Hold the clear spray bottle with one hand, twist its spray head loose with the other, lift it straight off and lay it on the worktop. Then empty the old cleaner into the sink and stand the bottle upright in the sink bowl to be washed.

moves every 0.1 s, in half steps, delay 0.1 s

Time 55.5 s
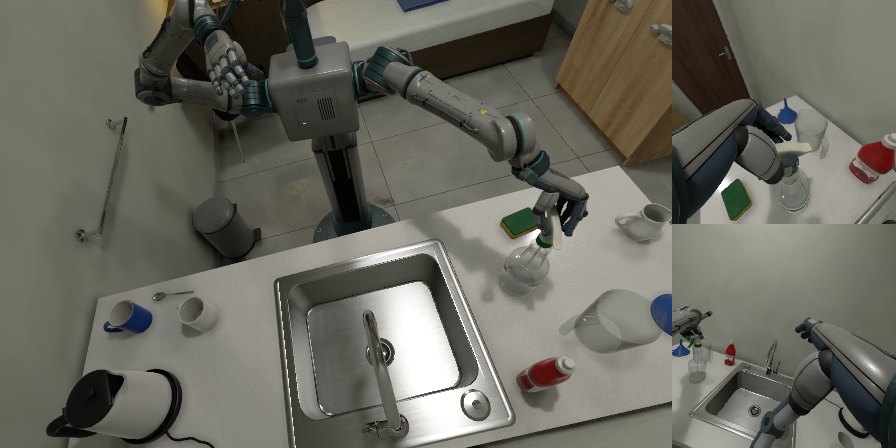C557 R435606411553579469512456411093t515463605i521630599m504632602r487632600l468624576e338633465 L580666340499587450400500503022t516472622i521436623m504434623r488439620l472438608e504629436

Lt499495500m500505500r500506500l500504500
Lt499500500i500501500m500505500r500506500l500505499
Lm500499500l500505499
Lt500500499r500500499
Li500501500m500498500l500501500
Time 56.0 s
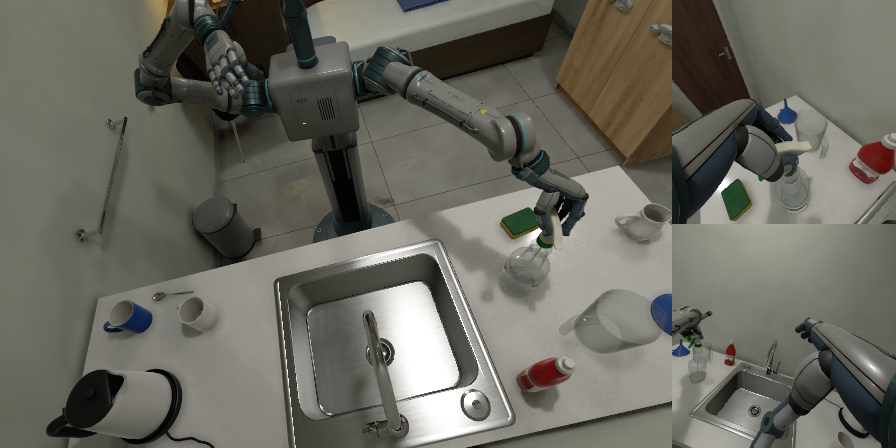C557 R435606411553579469512456411093t515463605i521630599m504632602r487632600l468624576e338633465 L580666340499587450400500503017t515472623i521440622m504439623r488447620l472445607e504629436

Lt500492498i500499500m500502499r500496499l500495501
Lt502479493i500506498m500507498
Lt502476491i499509497m500508497r500499500
Lt502476490i499513496m500510496r500503499
Lt503473487i499516495m501512495
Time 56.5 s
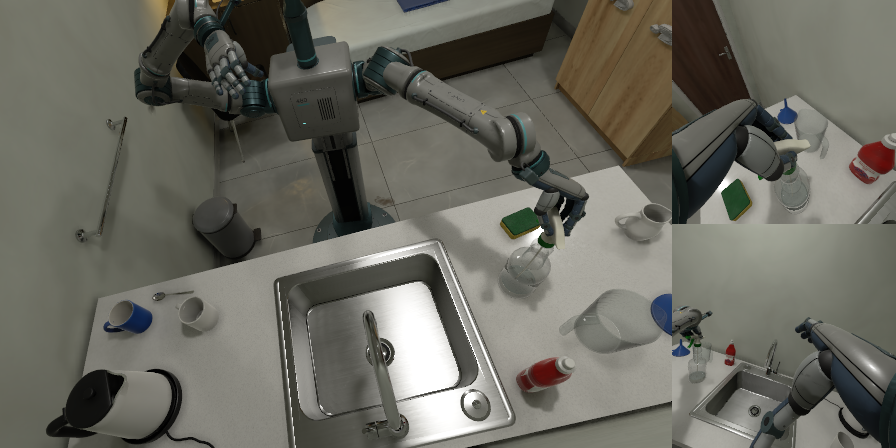C557 R435606411553579469512456411093t515463605i521630599m504632602r487632600l468624576e338633465 L580666340499587450400500503013t516467621i521439622m504437623r488443619l472442608e504629436

L500494500t504470485i499518494m501513495r500504499
L500486500t504469484i499518494
L500476500t504466482i500521493m501515494l500501500
L499468502t505462478i501524491m501516493r501504499
L499466502t505459475i499526489m501517492
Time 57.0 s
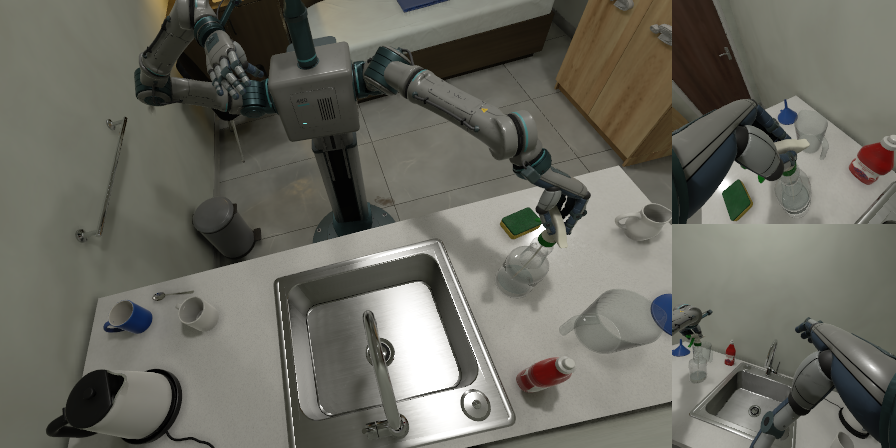C557 R435606410553579469512456411093t515463605i521630599m504632602r487632600l468624576e338633465 L580664340499587450400500503012t516466621i520440622m504438623r487446619l472441608e504629436

L499472502t505458473
L499484502i499526489r500500499
hold
Li498526489r500502499
Lm502517492r501504498
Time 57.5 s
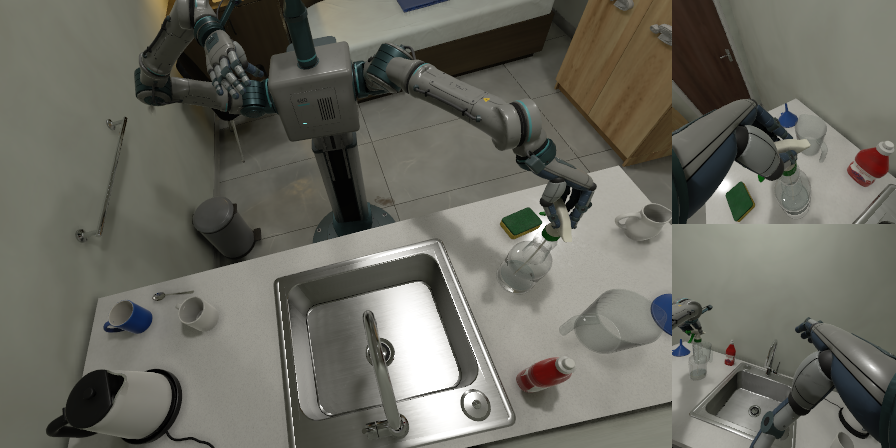C557 R435606410553579469512456411093t515463605i521630599m504632602r487632600l468624576e338633465 L580658340499587450400500503011t516466621i522440622m503439623r488445619l472442608e506628437

hold
hold
hold
Lt504459474r500502500
hold
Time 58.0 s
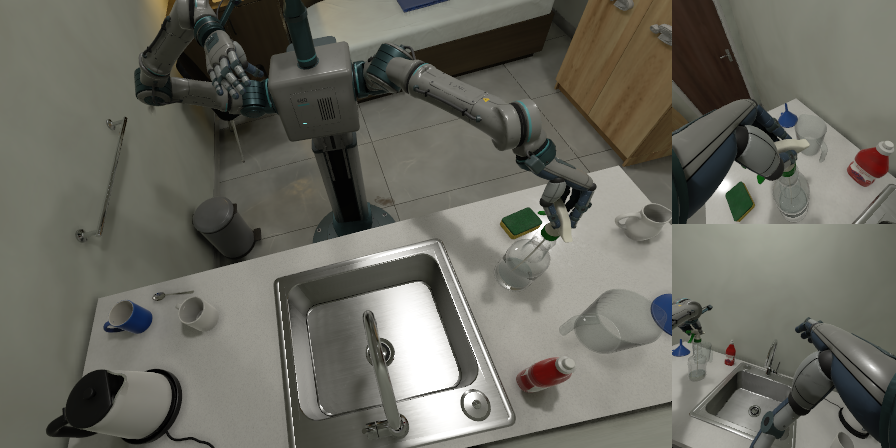C557 R435606410553579469512456411093t515463605i521630599m504632602r487632600l468624576e338633465 L580658340499587450400500503011t516466621i520440622m502439623r488447618l472442608e506628437

hold
hold
hold
hold
Lt504459474m503518491r500502499
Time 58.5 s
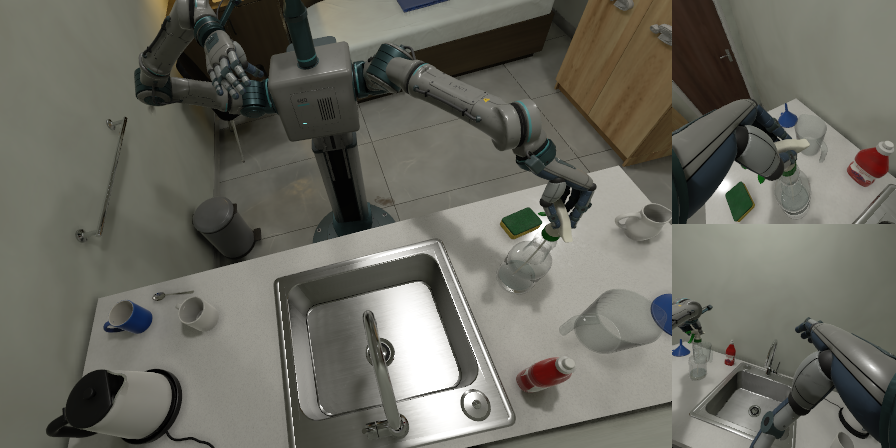C557 R435606410553579469512456411093t515463605i521630599m504632602r487632600l468624576e338633465 L580658340499587450400500503011t516466621i520440622m502439623r488446619l472442608e506628437

hold
hold
hold
hold
hold
